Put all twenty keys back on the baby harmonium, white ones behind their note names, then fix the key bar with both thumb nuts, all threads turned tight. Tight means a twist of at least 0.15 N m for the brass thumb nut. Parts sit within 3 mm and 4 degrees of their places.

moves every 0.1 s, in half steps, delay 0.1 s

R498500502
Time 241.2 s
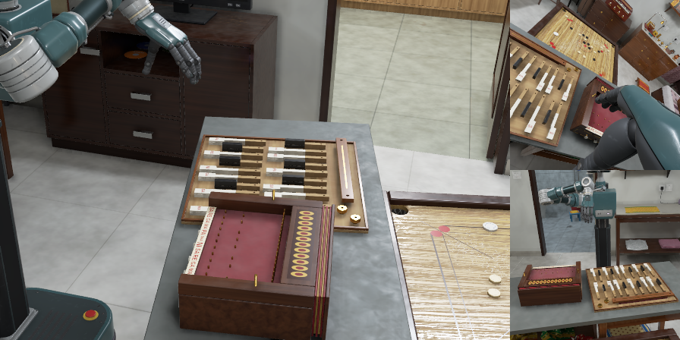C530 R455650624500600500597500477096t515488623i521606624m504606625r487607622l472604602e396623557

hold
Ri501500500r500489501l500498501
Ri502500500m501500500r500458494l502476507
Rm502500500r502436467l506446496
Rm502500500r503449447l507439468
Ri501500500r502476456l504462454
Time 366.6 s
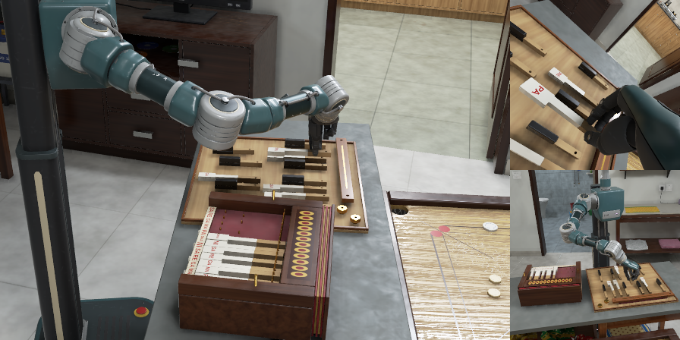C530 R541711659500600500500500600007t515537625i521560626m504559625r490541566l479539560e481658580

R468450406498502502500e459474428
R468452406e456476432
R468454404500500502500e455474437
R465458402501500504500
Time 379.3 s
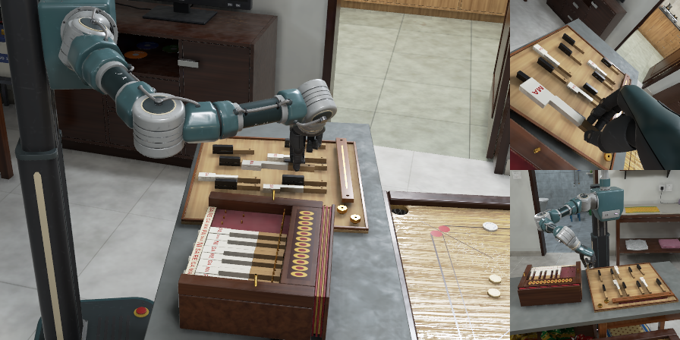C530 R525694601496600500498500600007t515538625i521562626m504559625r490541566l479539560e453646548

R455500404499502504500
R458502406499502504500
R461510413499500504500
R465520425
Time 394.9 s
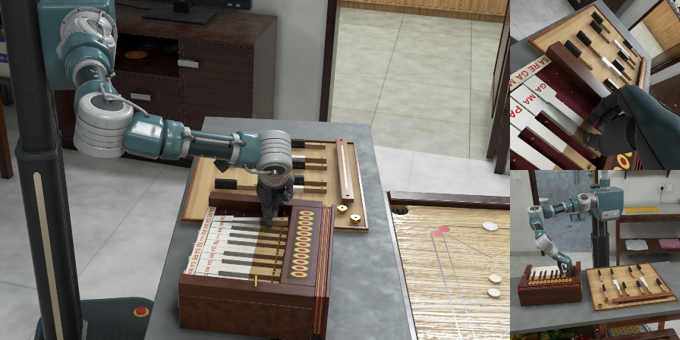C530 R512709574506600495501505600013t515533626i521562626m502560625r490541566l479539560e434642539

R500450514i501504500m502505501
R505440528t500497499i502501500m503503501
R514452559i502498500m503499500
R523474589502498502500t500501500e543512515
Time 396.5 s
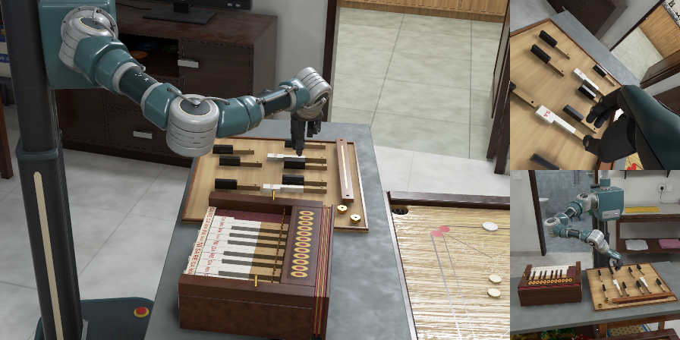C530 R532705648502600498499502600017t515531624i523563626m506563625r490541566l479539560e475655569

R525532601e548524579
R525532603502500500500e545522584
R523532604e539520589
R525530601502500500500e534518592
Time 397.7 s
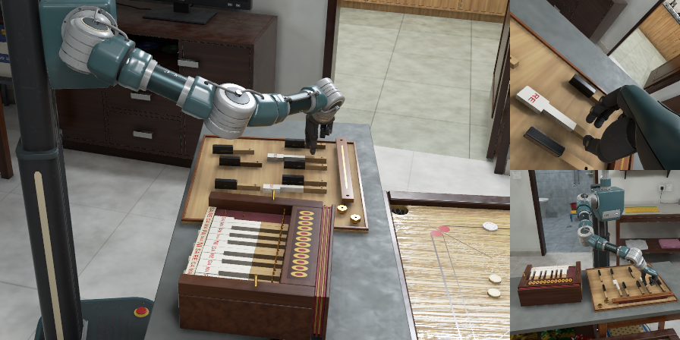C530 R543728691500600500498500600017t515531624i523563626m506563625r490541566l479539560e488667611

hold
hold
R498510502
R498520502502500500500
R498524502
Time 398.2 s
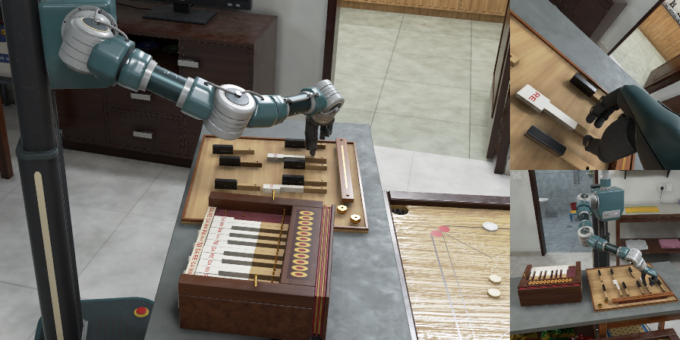C530 R543729691500600500498500600017t515531624i523563626m506563625r490541566l479539560e488668612

R498522502
R498516502
R498506502500500500500
R498500500
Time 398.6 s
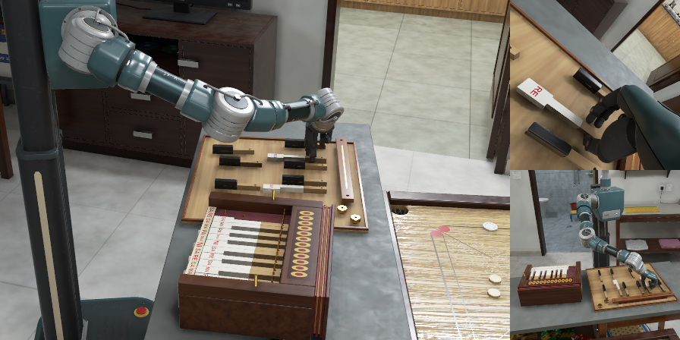C530 R544734691500600501498499600017t515531624i523563626m506563625r490541566l479539560e487670613

hold
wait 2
Rt501508500i498495499m498494499
hold
Rt501509500i498495500m498494499
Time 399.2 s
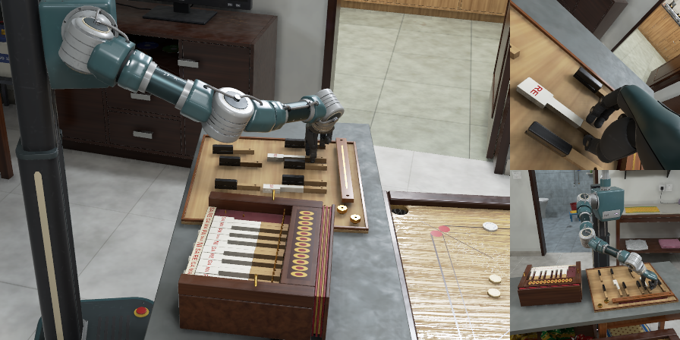C530 R544734691500600501498499600012t515534624i522561625m505561625r490541566l479539560e487670613

Rt501511498i499495499m499493498
Rt501513497i499495499
Rt501517495i499493498m500492497
Rm501492496
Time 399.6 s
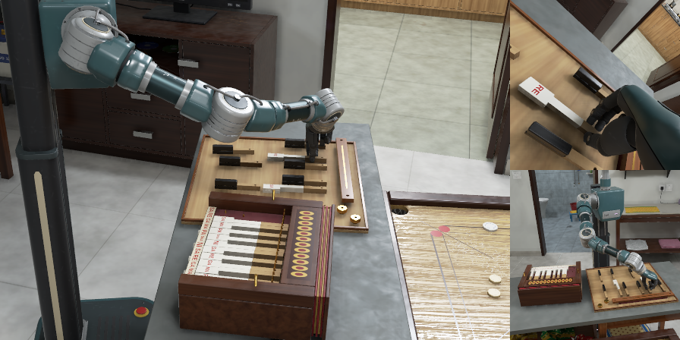C530 R544734691500600501498499600008t515536625i521560626m503558625r490541566l479539560e487670613

Rt501518494
hold
hold
R496492503
R496480503
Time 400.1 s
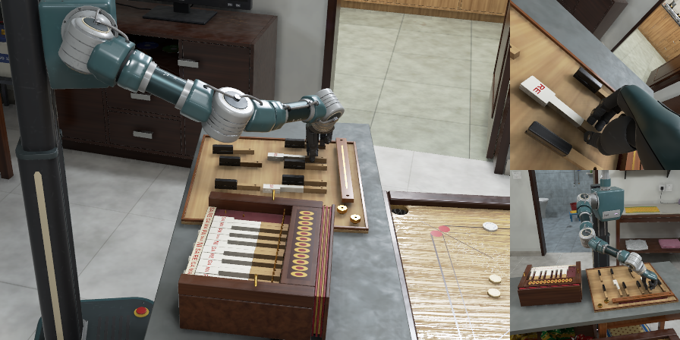C530 R544734691500600501498499600007t515537625i521560626m504558625r490541566l479539560e487670613

R498464502e509480492
R498458500e509476490
R498470500
hold
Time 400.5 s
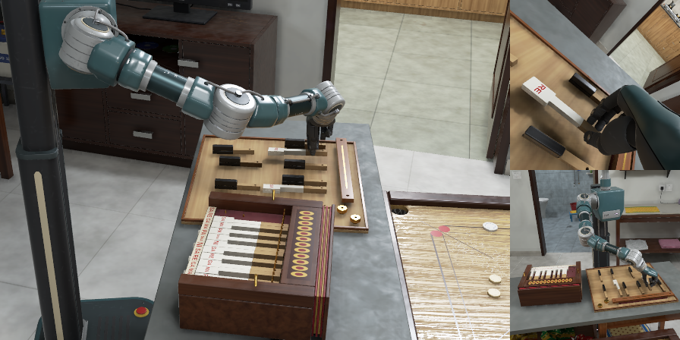C530 R544727691500600501498499600007t515537625i521561626m504558625r490541566l479539560e488666611

hold
hold
hold
R496482503
R496462499
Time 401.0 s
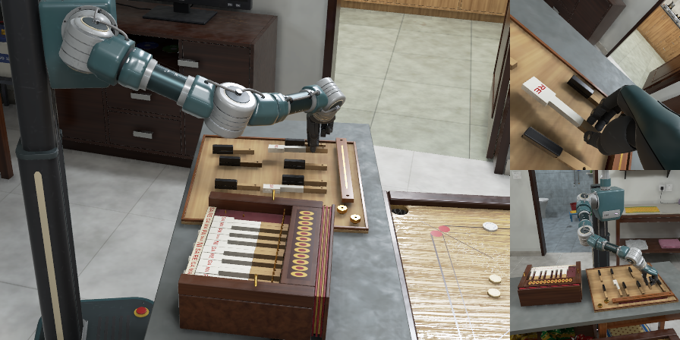C530 R544726691500600501498499600007t515537625i521561626m504558625r490541566l479539560e489666611

R494448487
R491446469
R482448444500500502500
R477454423e487480421
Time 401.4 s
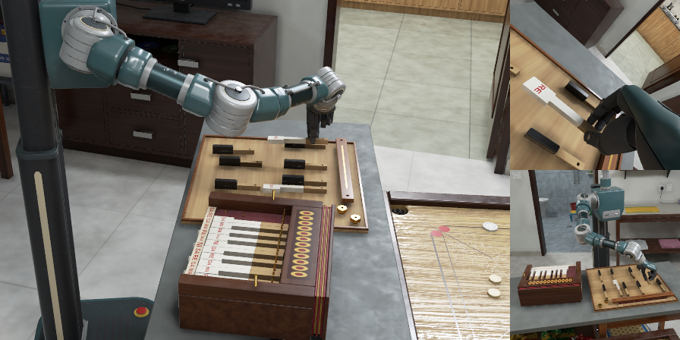C530 R542716686500600501498499600007t515537625i521561626m504558625r490541566l479539560e488662601

R473460409500500502500e479480412
R472464405500500502500e471484414
R472466403501500504500e466486419
R470468404e463486423
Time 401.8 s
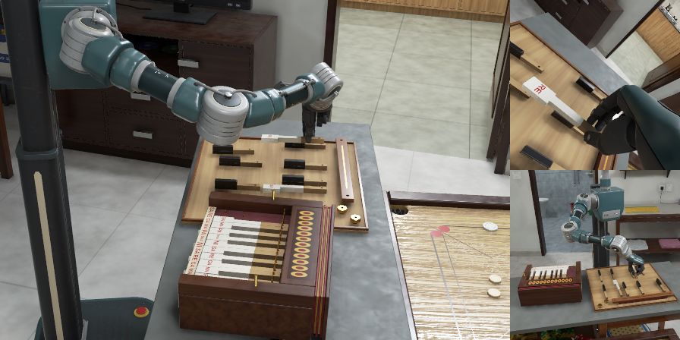C530 R537708666499600501498499600007t515537625i521561626m504558625r490541566l479539560e482658582

R470468404e459484426
R470466404500500502500e456480428
R472466403501500504500
R472468403
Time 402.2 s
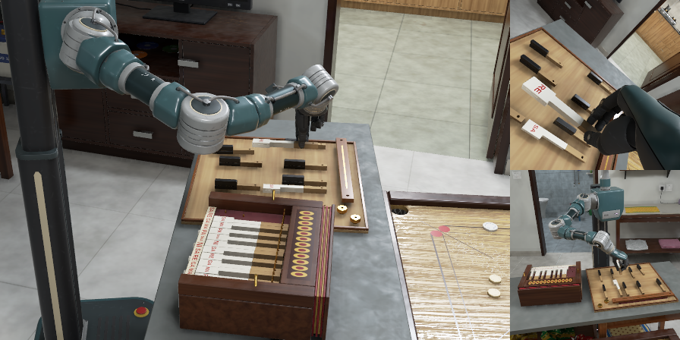C530 R531701645497600502498498600007t515537625i521561626m504558625r490541566l479539560e472654566

R472472403
R469476402499500504500
R469482402
R469488400
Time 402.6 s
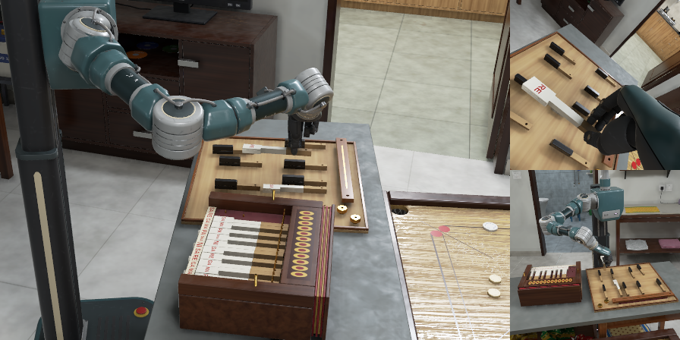C530 R525695624495600502498498600007t515537625i521561626m504558625r490541566l479539560e461650554

R469494400500500502500
R469496400501500504500e449476464
R469498400
R469500400
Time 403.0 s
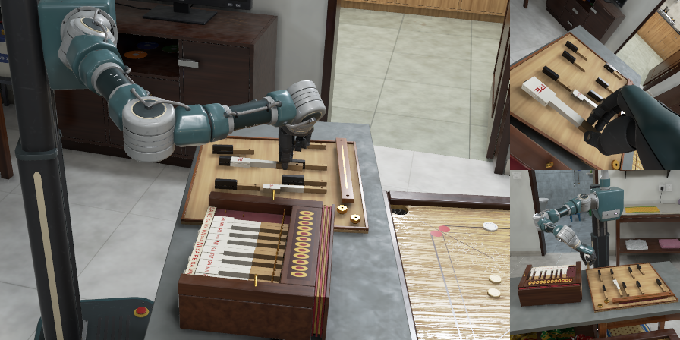C530 R519694602493600502498497600007t515537625i521561626m504558625r490541566l479539560e449645546

R470510406498500502500
R474520417
R483536446
R489546473500500502500
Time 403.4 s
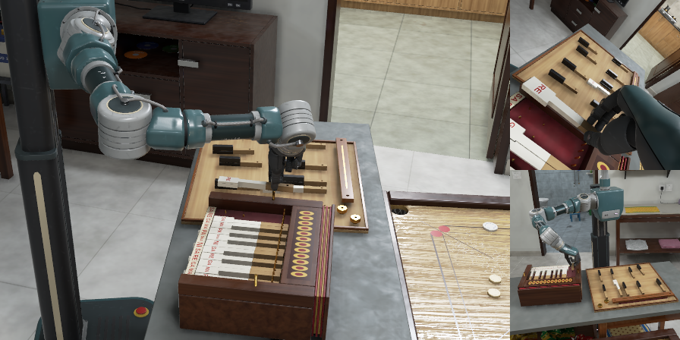C530 R514698583493600502499498600007t515537625i521561626m504558625r490541566l479539560e442644542

R494544491
R498534498498500500500
R496518503
hold
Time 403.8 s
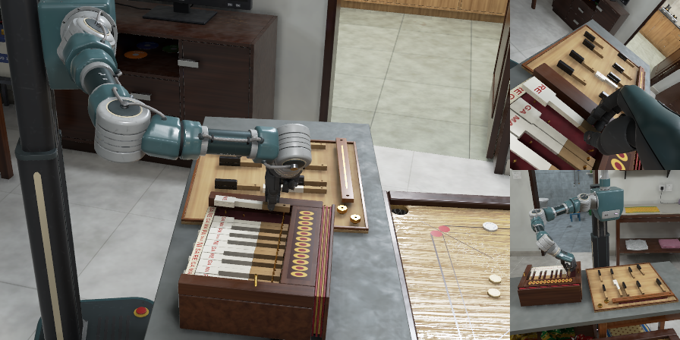C530 R514706580492600502499498600007t515537625i521561626m504558625r490541566l479539560e442646543

hold
hold
R498502500
R498506500
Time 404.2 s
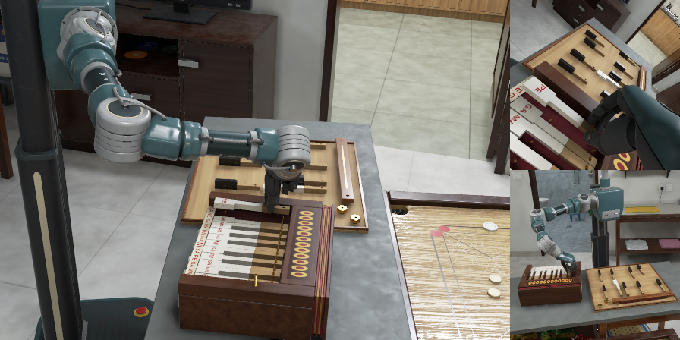C530 R513707580492600502499498600007t515537625i521561626m504558625r490541566l479539560e442646543

R498508502
R498506502
R498504502
R498504502
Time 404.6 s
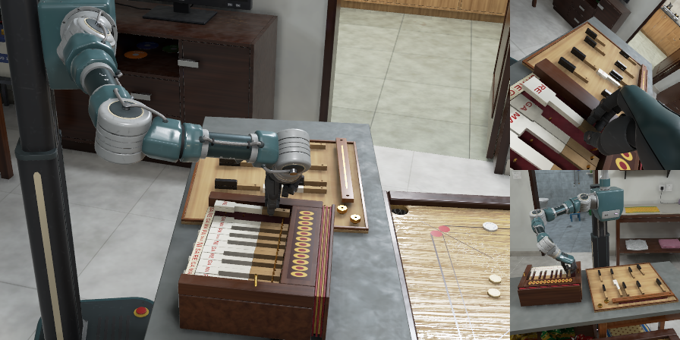C530 R513708580492600502499498600007t515537625i521561626m504558625r490541566l479539560e442646543

R498504502
R498504502
hold
hold
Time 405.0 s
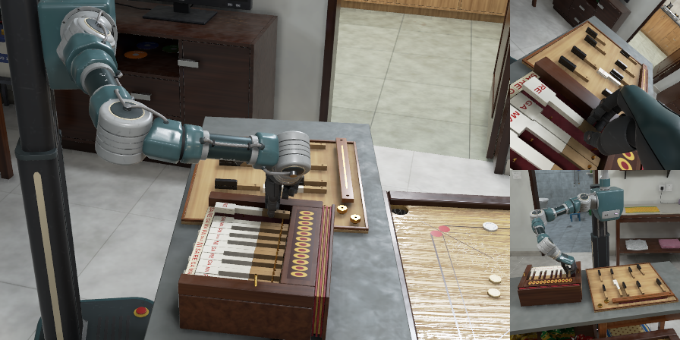C530 R514709580492600502499498600007t515537625i521561626m504558625r490541566l479539560e443647543

hold
R496500503500502498500
hold
R496504503499502496500
R496506503499502494500
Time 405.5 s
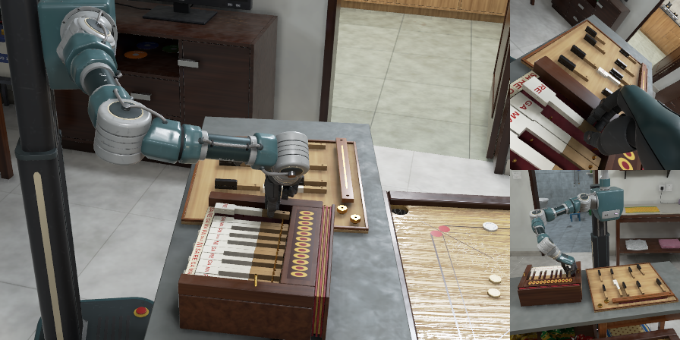C530 R514710581493600502500498600007t515537625i521561626m504558625r490541566l479539560e442646542

R494504501499500492500
R494502501498498490500
R494500503498498490500
R496500501499498494500
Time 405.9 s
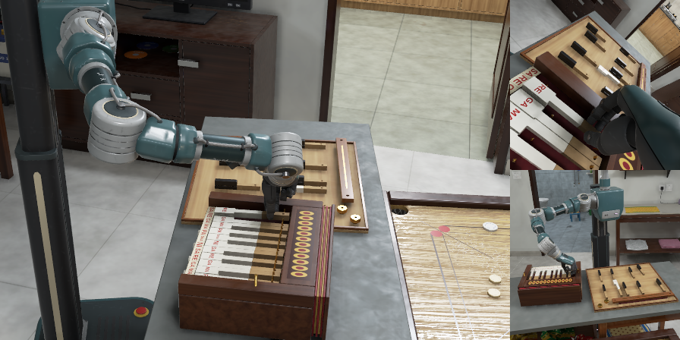C530 R513711581500600501499499600007t515537625i521561626m504558625r490541566l479539560e439645541

R496500501499498496500
R498500502499500496500
hold
hold
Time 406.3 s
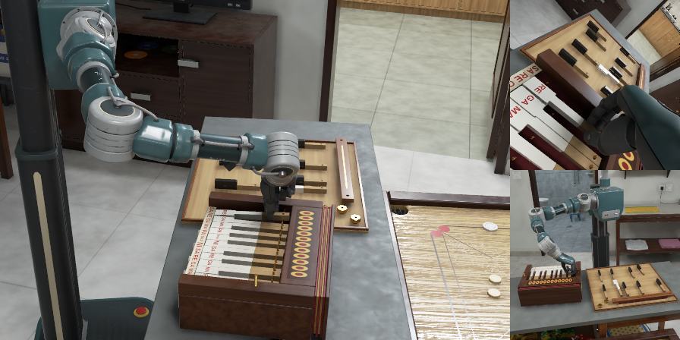C530 R513711580502600501499500600007t515537625i521561626m504558625r490541566l479539560e438645541

Rt499505498i500494498m500494497
Rt500502499i500498499m500498499
Rt500499500i500501500m500501500
hold
